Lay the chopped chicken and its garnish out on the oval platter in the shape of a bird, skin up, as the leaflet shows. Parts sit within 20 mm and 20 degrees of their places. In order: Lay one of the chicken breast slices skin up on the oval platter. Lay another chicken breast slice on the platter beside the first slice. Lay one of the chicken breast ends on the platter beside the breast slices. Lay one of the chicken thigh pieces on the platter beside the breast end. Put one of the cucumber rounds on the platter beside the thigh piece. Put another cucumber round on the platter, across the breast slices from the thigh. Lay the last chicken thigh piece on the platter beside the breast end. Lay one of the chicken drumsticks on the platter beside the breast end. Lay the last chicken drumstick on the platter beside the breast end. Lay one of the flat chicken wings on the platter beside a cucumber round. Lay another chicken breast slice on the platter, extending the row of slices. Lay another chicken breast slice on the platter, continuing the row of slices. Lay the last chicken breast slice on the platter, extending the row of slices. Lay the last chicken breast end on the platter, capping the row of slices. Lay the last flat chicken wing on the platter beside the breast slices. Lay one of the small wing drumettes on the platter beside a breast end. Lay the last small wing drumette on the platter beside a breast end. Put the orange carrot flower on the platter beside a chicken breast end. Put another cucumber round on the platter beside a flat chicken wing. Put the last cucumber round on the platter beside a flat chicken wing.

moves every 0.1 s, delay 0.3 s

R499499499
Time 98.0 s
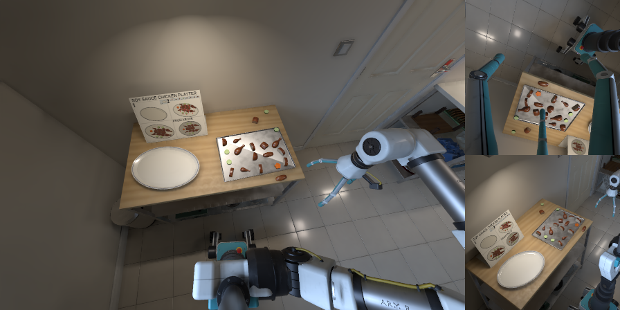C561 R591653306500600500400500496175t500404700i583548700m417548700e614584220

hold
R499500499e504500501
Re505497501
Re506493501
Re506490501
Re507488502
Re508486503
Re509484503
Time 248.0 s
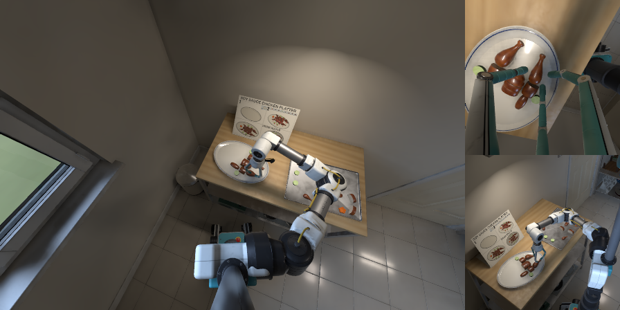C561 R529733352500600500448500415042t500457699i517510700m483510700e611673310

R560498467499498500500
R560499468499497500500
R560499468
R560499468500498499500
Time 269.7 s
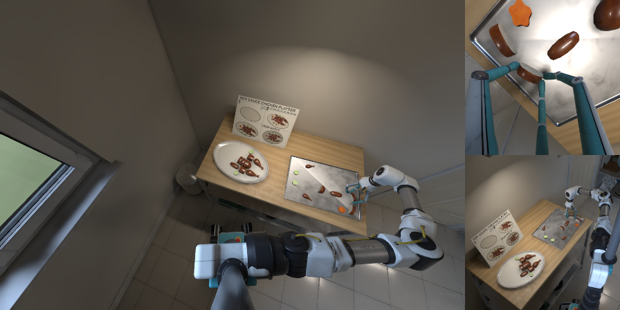C561 R680746324500600500490500599039t500438701i508503700m492503700e639645248

hold
hold
hold
R495487500500495500500
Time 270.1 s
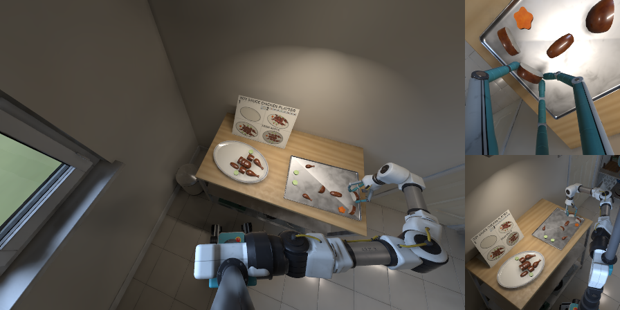C561 R680740324500600500489500599039t500438701i508503700m492503700e639643247

R488477502500489500500
R471473507501483500500
R454477513501479500500e500498495
R441485517500476500500
R435491519500475500500
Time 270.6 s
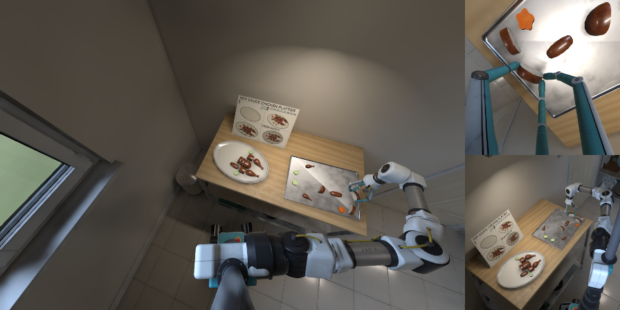C561 R679738324500600500485500599039t500438701i508503700m492503700e639642246

R432495520500475501500
R431497519500475501500
R431498519500475501500
R431499519500475500500
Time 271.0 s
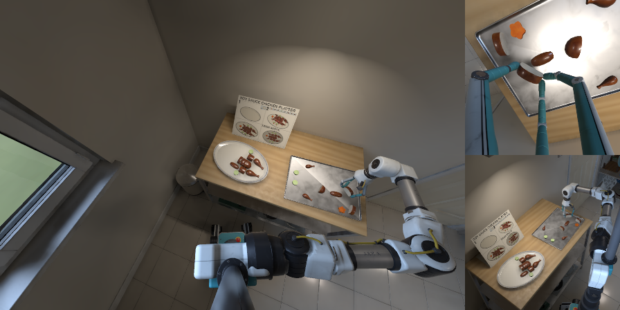C561 R665732328501600500463500593039t500438701i508503700m492503700e639640244

R431499520500475500500
R431498520500475500500
R431498520500475501500
R431498520500475501500
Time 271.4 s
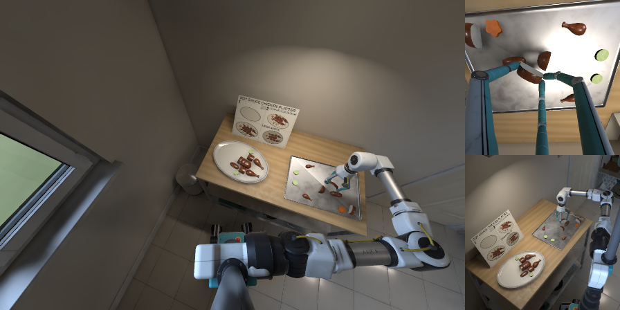C561 R640732336500600500435500576039t500438701i508503700m492503700e639643247

R431499520500475501500
R431499519500475500500
R431498520500475500500e489527543
R431498519500475500500e486526545
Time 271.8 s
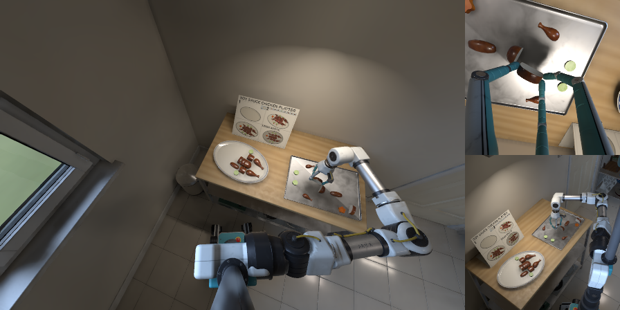C561 R617731343500600500416500554039t500438701i508503700m492503700e639650257

R431498519500475500500e483524547
R431499519500475500500e479524549
R431498520500475500500e475522551
R431498520500475500500
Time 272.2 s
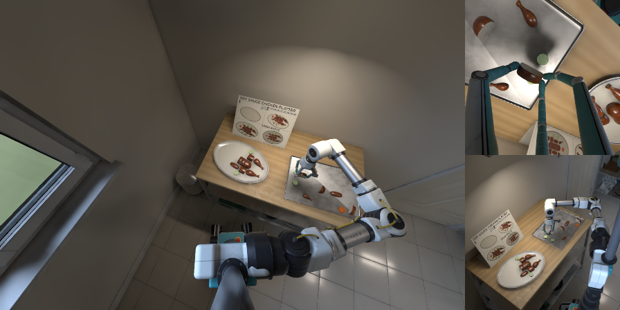C561 R594732350500600500404500527039t500438701i508503700m492503700e635660271

R431498520500475500500
R431498520501475500500
R431499519501475500500
R431499519501475500500
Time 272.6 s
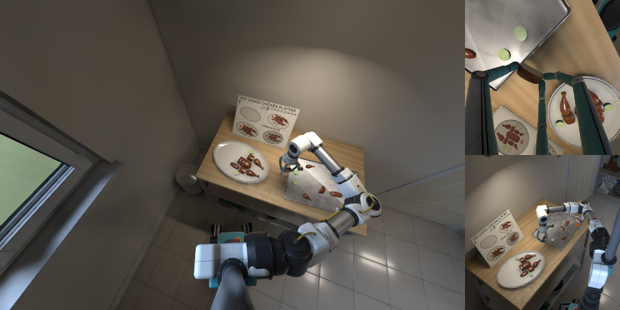C561 R572732356500600500400500499039t500438701i508503700m492503700e627668288

R431498519501475500500
R431499519501475500500
R431498520501475500500
R432499519500475500500
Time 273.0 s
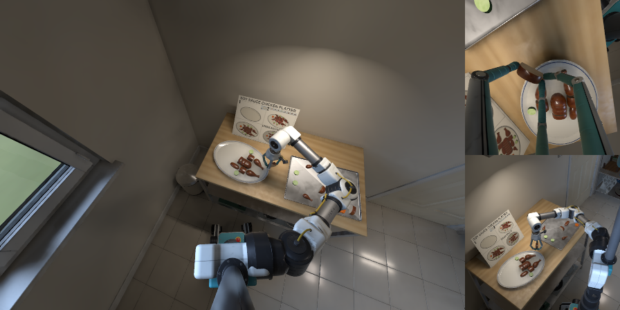C561 R549732363500600500405500470039t500438701i508503700m492503700e615673305

R432499520500475500500
R433500519500475500500
R437503518501475500500
R445508515501477500500
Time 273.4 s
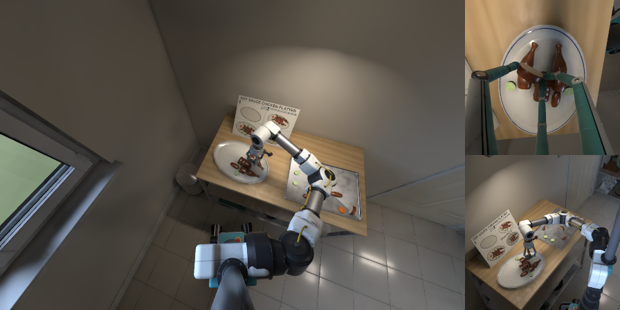C561 R527732370500600500418500443039t500438701i508503700m492503700e598676320

R461512510501483501500
R478513505
R490510501501496501500
hold
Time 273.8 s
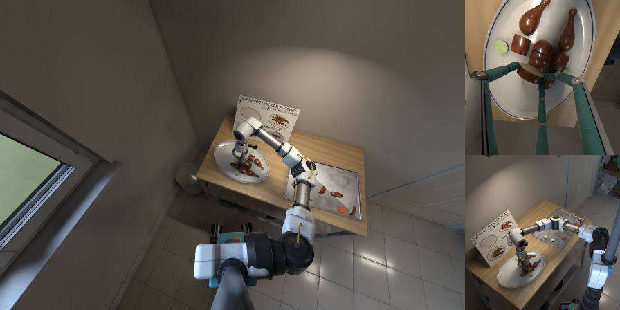C561 R506733376500600499437500422039t500438701i508503700m492503700e580675330

hold
R499499499
hold
hold
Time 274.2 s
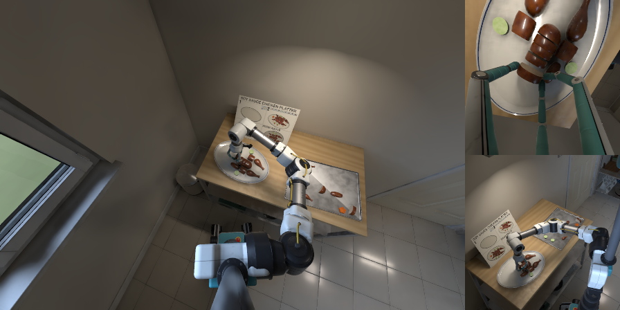C561 R501737378500600500444500417039t500438701i508503700m492503700e576677331

hold
hold
hold
R500499499
R500499499500500499500
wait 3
R499506498
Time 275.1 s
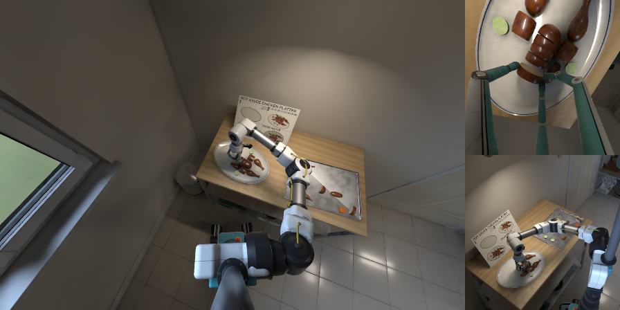C561 R501737378500600500444500417039t500438701i508503700m492503700e576677331

R498514498
R498522498
R498524499
R499521499
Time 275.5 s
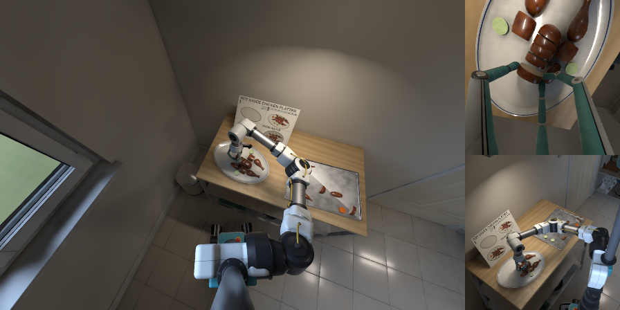C561 R501738378500600500444500417039t500438701i508503700m492503700e576677331

R499516499
R499509499
hold
hold
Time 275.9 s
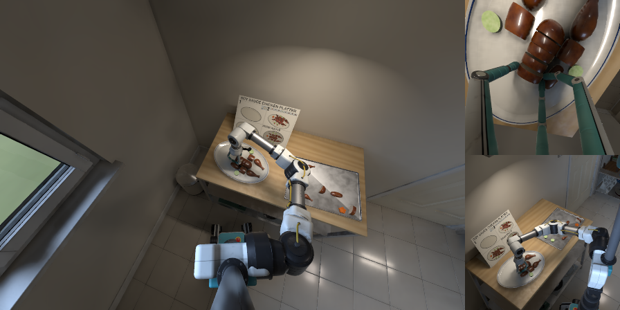C561 R501746378500600500444500417039t500438701i508503700m492503700e575680330

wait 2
Rt500494500i499503500m500503500
Rt500493500i499504500m500504500
Rt500492499i499505500m500506500
Rt500495500i500501500m500501500
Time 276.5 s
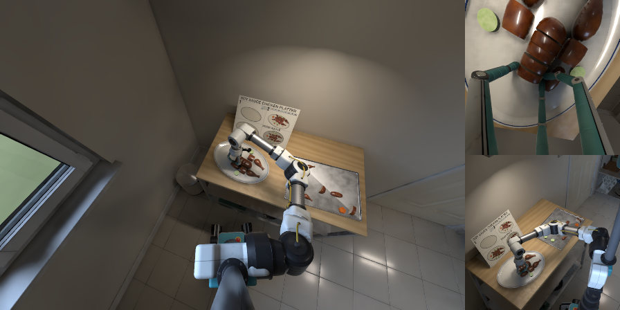C561 R501748378500600500444500417039t500438701i508503700m492503700e575681330

Rt500496500i501498500m500498500
Rt500497500
Rt500497499m500498500
hold
